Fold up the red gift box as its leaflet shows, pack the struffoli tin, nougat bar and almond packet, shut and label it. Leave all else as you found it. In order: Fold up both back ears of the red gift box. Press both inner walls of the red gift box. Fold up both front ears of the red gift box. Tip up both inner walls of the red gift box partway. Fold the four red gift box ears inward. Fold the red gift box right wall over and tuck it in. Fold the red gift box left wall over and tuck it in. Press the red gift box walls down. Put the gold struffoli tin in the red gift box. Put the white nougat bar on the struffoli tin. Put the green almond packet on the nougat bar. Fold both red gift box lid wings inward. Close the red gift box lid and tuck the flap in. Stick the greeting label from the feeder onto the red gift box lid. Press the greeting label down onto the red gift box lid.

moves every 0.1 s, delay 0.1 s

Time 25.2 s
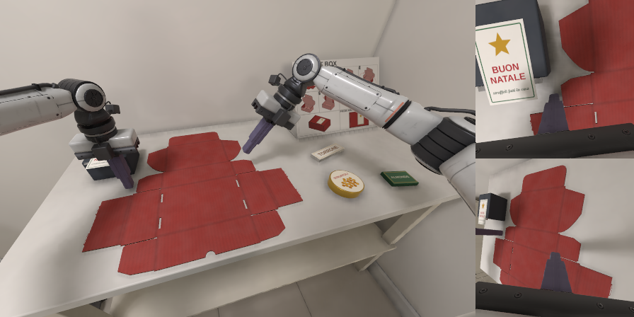C539 R504582362449586495583551524000e590542311 L418599341498600500597502526000e398525270 E484539

R502494501501497486500e480472506
R505493503501498487500e481472504
R508491504502499487500e483474502
R509489505503500487500e483475501
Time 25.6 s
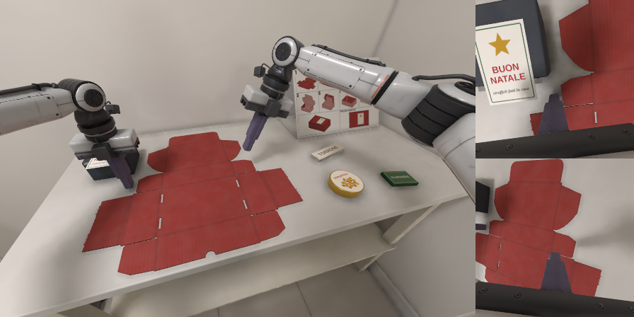C539 R506580363469595494591532528000e580530314 L418599341498600500597502526000e398525270 E484539

R511489505503501488500e487478499
R512491504502501489500e488480498
R513493504502501490500e490483498
R512493502502501490500e491485498
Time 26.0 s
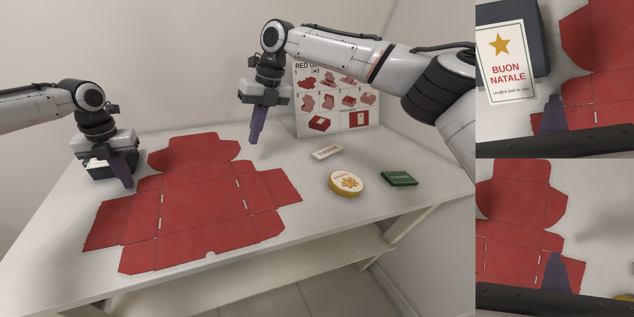C539 R512575365488599498595512528000e573518314 L418599341498600500597502526000e398525270 E484539

R512494502501502492500e493488498
R511495502501502493500e494490498
R509497501501501494500e494492499
R506497500500500496500e495494499
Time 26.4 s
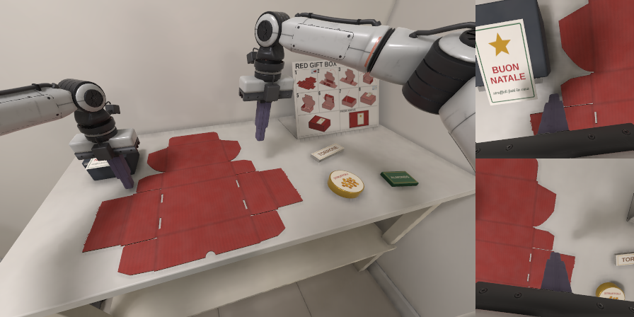C539 R516573365498600500597502526000e571515313 L418599341498600500597502526000e398525270 E484539

R504497500500500497500
R503499501
hold
hold
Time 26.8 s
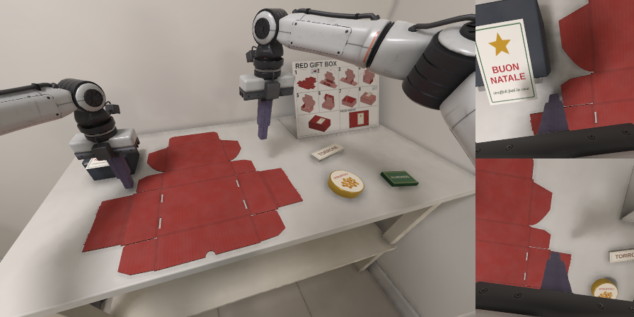C539 R518572365502600500597498526000e569513313 L418599341498600500597502526000e398525270 E484539

hold
R499507500
R499517501
R500529502
R500538503
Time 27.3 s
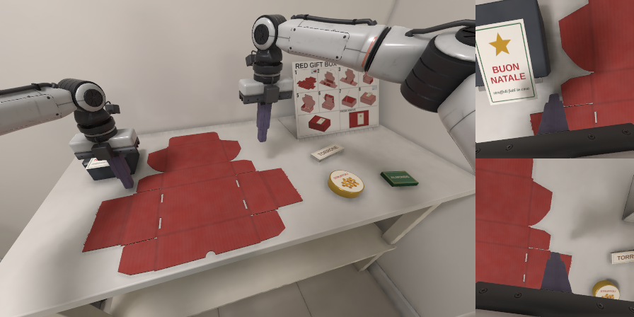C539 R517576366502600500597498526000e570515313 L418599341498600500597501526000e398525270 E484539

R499544503
R499542503e500516504
R500532502
R499520501
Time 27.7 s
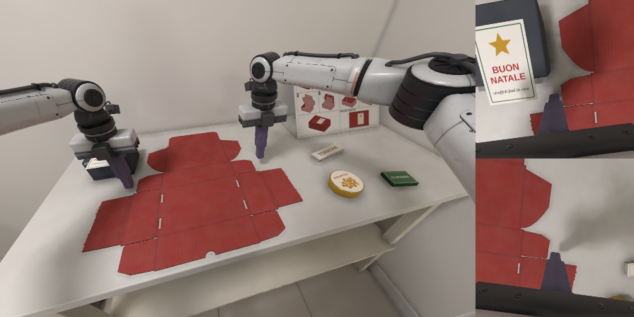C539 R517594367502600500597498526000e570522315 L418599341498600500597502526000e398525270 E484539

R500510500
R500503500
hold
hold
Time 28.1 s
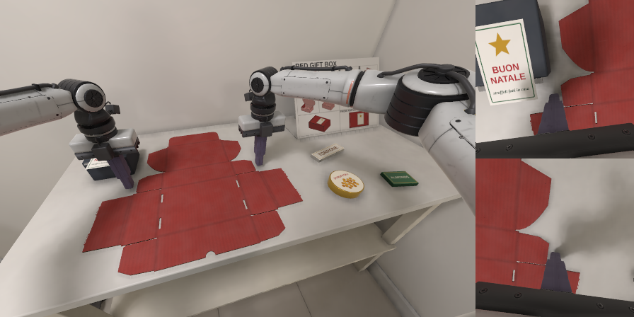C539 R517600367502600500597498526000e570525316 L418599341498600500597502526000e398525270 E484539

R498504500 L500504501
R497508500 L501508502
R498509500 L501509501
R500506500 L501506500
R500504500 L501504500
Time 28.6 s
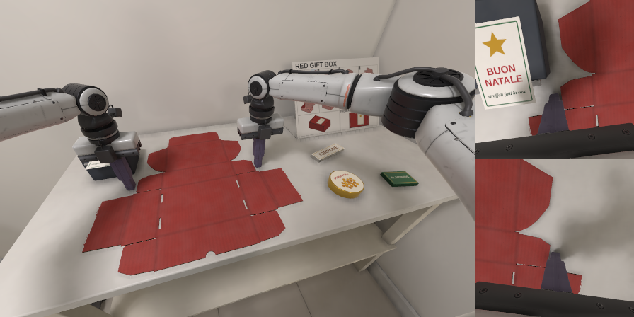C539 R516602367502600500597498526000e570526316 L418602342499600500597501526000e398527270 E484539

hold
hold
R497502499 L502502500
R494501498 L504501501
R493500498 L505500501
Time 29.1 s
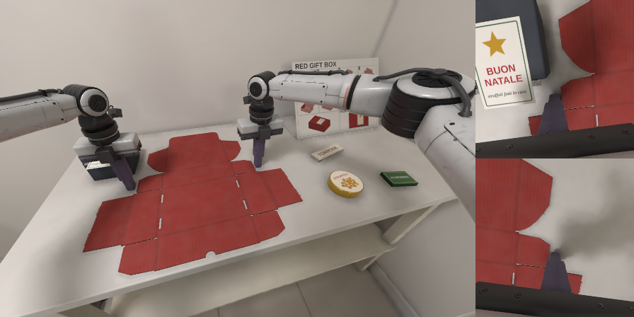C539 R516602367502600501597498526000e569526316 L418602342498600500597502526000e398527270 E484539

R495499499
R497496499500500501500 L502496500500500499500
R497491499500500502500 L503491501501500498500
R496486499 L505485501
